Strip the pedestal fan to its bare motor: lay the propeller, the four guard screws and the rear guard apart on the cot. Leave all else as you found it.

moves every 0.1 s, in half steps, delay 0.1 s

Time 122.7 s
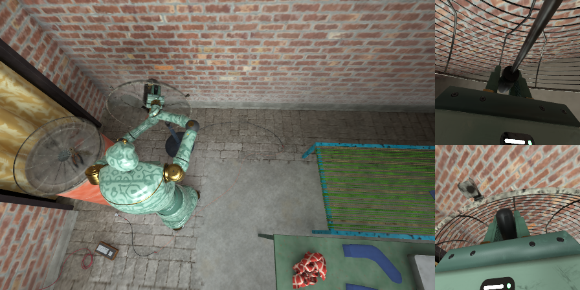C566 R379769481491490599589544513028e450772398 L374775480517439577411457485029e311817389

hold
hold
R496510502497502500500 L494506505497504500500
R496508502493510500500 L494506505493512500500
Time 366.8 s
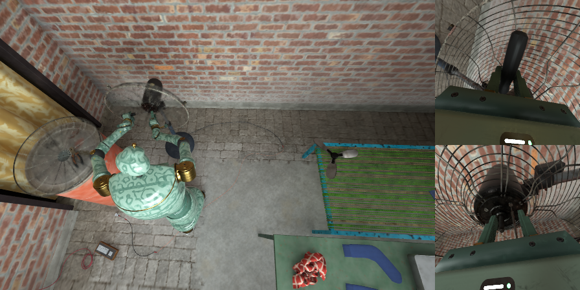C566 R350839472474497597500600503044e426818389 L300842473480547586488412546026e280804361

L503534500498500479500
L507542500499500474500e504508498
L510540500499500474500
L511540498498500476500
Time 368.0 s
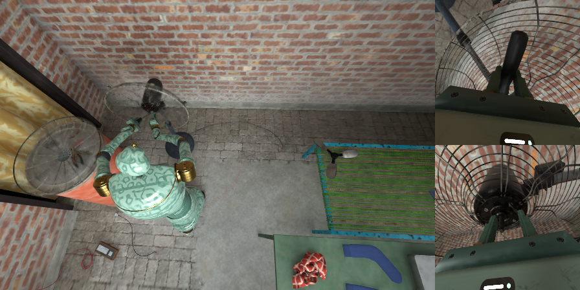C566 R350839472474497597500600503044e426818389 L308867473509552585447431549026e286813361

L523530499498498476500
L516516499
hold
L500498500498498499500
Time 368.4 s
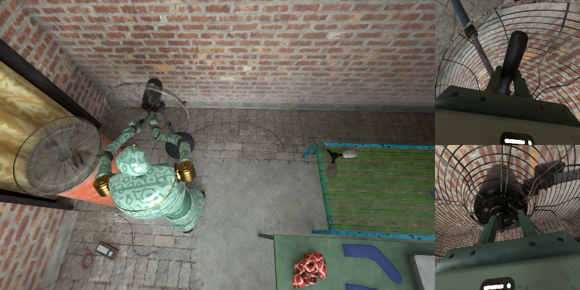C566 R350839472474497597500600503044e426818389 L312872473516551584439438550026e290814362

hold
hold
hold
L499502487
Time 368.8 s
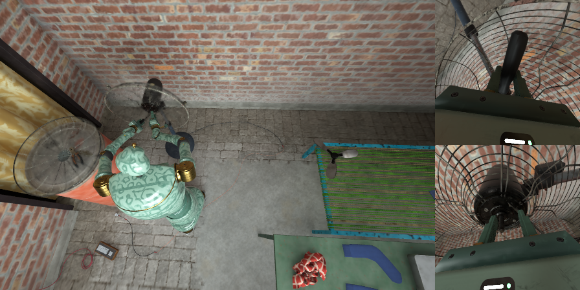C566 R350839472474497597500600503044e426818389 L312872473517552584439438550026e290814363

L498498479
L490484480501500508500
R500498497 L484464488502500521500
L478452494502500531500
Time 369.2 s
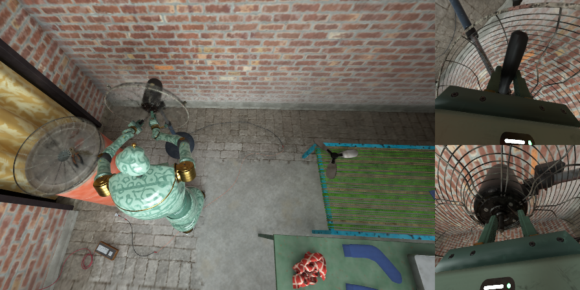C566 R350839472474497597500600503044e426818389 L310869470512552584443434549026e285816358

L475446497502500534500
L472444497501500536500
L472442497501498536500
L477446498502500534500
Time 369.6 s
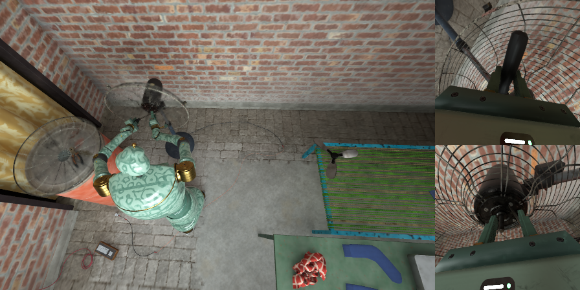C566 R350839472474497597500600503044e426818389 L304857469497553585462421548026e280812357

L478450499502500531500
L487462501501500523500
L494472501501498516500
L500480500501498513500
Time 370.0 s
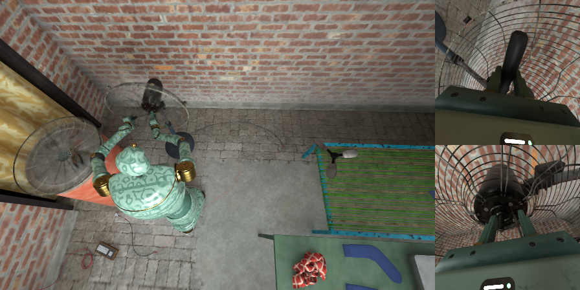C566 R350839472474497597500600503044e426818389 L301849469487551585477415547026e279809357

L500480503502500511500
L499478502502500511500
L499480502502500511500
L500486500
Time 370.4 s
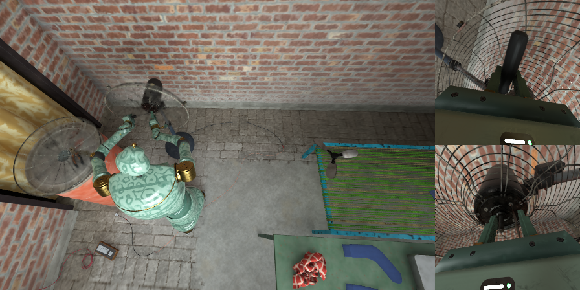C566 R350839472474497597500600503044e426818389 L300845470483548586484413546026e279808358

hold
hold
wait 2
L499498502
L496496505
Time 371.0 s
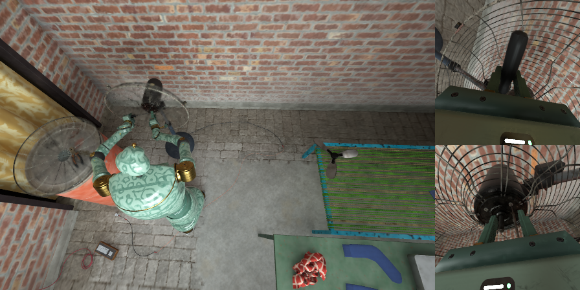C566 R350839472474497597500600503044e426818389 L300844470483548586484413546026e279807359

L495496506
L496498505
L498498506
L498496506
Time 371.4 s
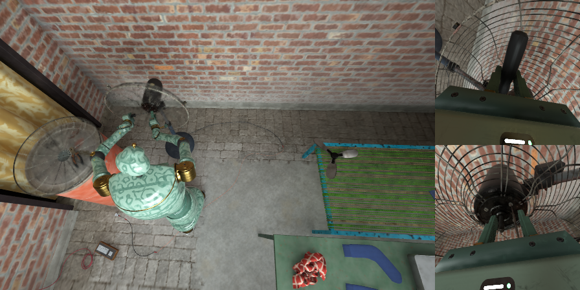C566 R350839472474497597500600503044e426818389 L299844472483548586484413546026e280807359

L501496506
L501496506
L501496506
L499496504
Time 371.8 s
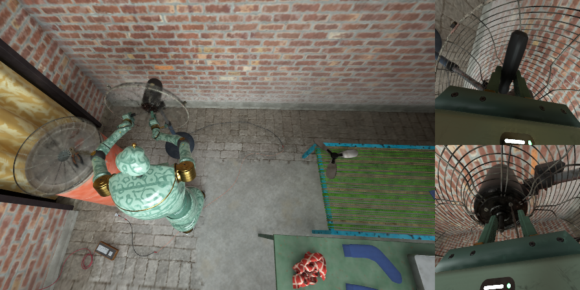C566 R350839472474497597500600503044e426818389 L299843473483548586485413546026e280806360

hold
L500498500500498500500
L500498500
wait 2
L499498502
L499500504
L500514503500498490500
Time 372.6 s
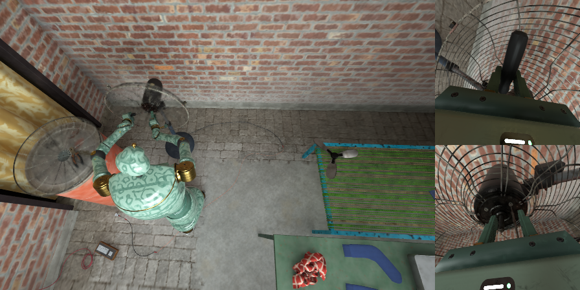C566 R350839472474497597500600503044e426818389 L299843474483549586485413547026e281806361

L503532502500498480500
L504542501499498474500
L508550499496498468500e507512500
L513556499495498466500e509510501
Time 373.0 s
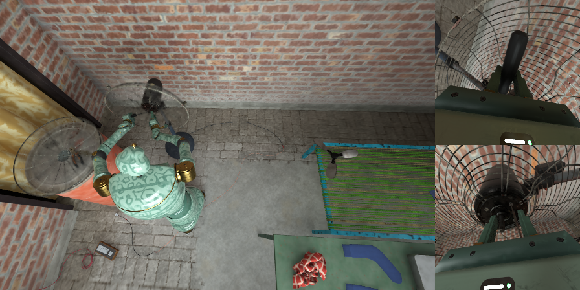C566 R351839472474497597500600503044e426818389 L300850474490550586475415546027e282809360

L512548501497498470500
L507524500499498484500
hold
hold
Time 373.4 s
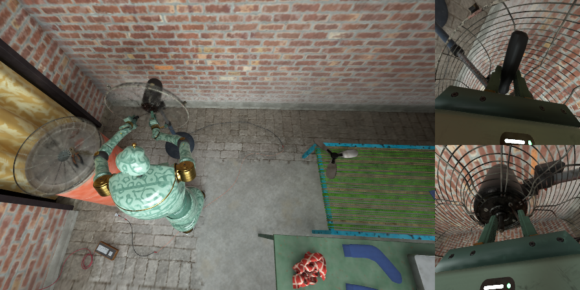C566 R350839472474497597500600503044e427818389 L302858474499552585462421548026e284810361

L500498500500498497500
hold
hold
L506514499499498487500
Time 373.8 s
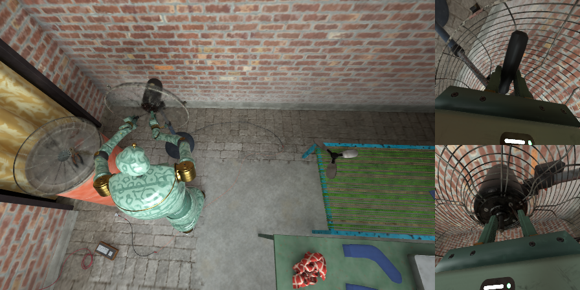C566 R350839472474497597500600503044e426818389 L302858474499553585462421548026e284810361

L514532501499498477500
L520540500498498472500
L523542499497498470500
L526540499498498472500
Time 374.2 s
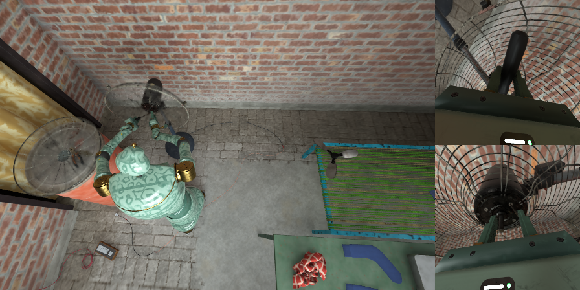C566 R350839472474497597500600503044e426818389 L305866474508553585450429549027e287813361

L526536499498498472500
L528534498497498473500
L524528500498498476500
L514514501497498483500
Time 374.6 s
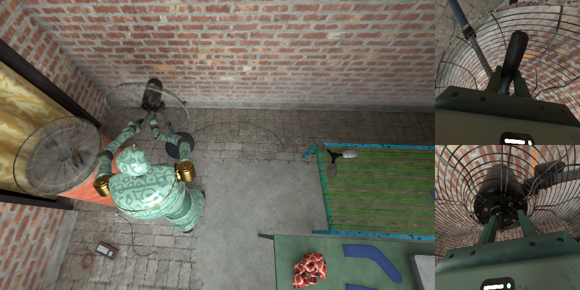C566 R350839472474497597500600503044e426818389 L310873474518551584439439550027e291813364

hold
hold
L500498500
hold
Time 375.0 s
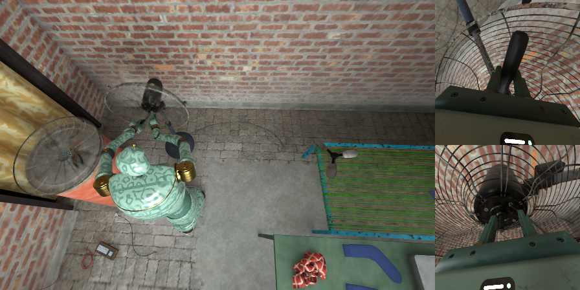C566 R350839472474497597500600503044e426818389 L312876474521551584435443551027e293811366

L500498500500496497500
hold
hold
hold
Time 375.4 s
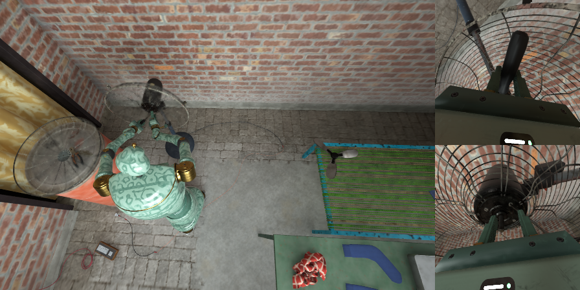C566 R350839472474497597500600503044e426818389 L312876474521550584435443550027e293812366

R517500497 L503500485498498496500
R532500494 L505502469
R540502492 L508500451499500492500
R539500491 L515500439498500486500
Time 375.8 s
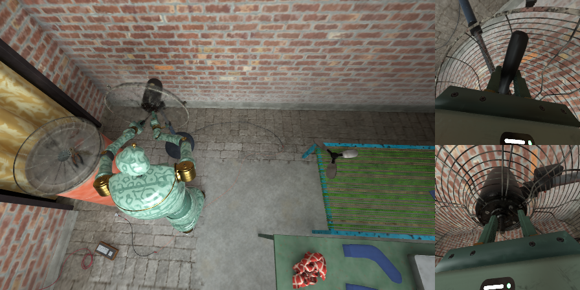C566 R354839471474497597500600503044e431819389 L313876471520551583434445550027e290816361

R537500493e542500506 L529500422493500475500
R536502494 L541500409491500469500
R524500495 L547500401490502466500
L549500399490502463500
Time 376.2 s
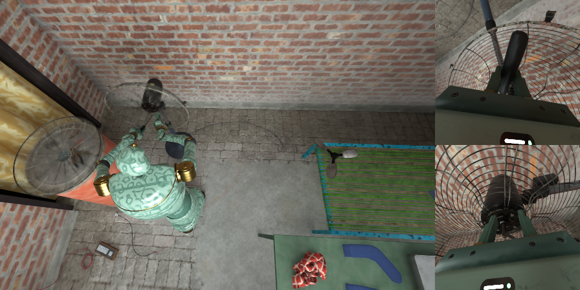C566 R362840470474497597500600503044e440819390 L318876456528551581425458552027e280825346

L547500398488502462500
L547502398489502465500
L550502398489502465500
L550500398490500463500
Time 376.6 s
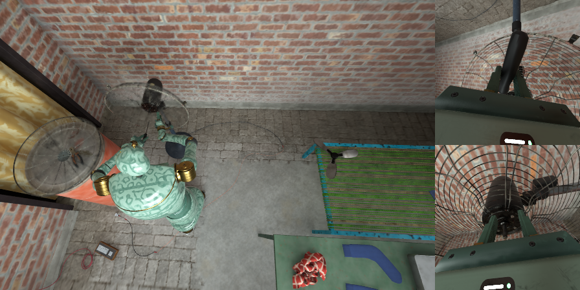C566 R363840470474497597500600503044e441820390 L328876431543547577418486555026e272830326

L550498398488500462500
L550498398488502462500
L549498399490502463500
L547500398489500465500
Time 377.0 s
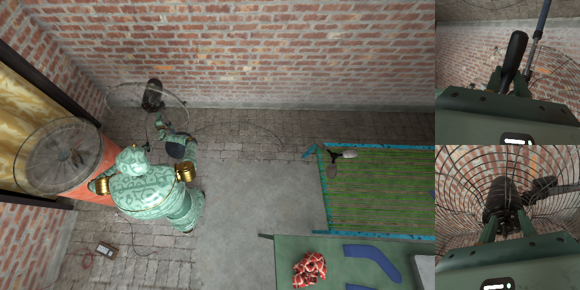C566 R363840470474497597500600503044e441820390 L337876413554541573417510555026e271831314

L546498400487500463500
L545496401490500463500
L542494412490500463500
L537492425489502465500
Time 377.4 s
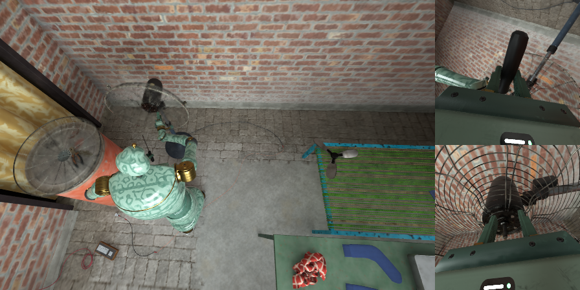C566 R363840470474497597500600503044e441820390 L348875389565530570425539553026e270831298

L529488450486508468500
L521484471485514469500
L512480494483520473500
L503478512483522475500
